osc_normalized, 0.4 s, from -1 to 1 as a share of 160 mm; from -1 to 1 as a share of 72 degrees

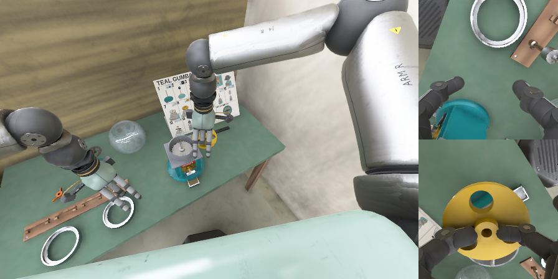R 497 -58 249, 1 1 -100, -96 27 -1, 18, tips 0 -20 129, 23 78 145, 0 16 130, -23 89 140. L 377 280 189, 0 0 -100, 69 72 0, 55, tips 0 38 145, 23 -103 129, 0 -35 146, -23 -102 129. Base. Camera 126 -12 726, 59 -10 -80, -17 -99 0

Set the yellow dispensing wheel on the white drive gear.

[0.011, 0.058, 0.002, -0.001, 0.000, -0.006, 0.95, 0.000, 0.000, 0.000, 0.000, 0.000, 0.000, 0.000, 0.000, 0.000, 0.000, 0.000, 0.000, 0.000, 0.000, 0.000, 0.000, 0.000, 0.000, 0.12, 0.000, 0.000, 0.000, 0.000, 0.000, 0.000, 0.000, 0.000, 0.000, 0.000, 0.000, 0.000, 0.000, 0.000, 0.000]
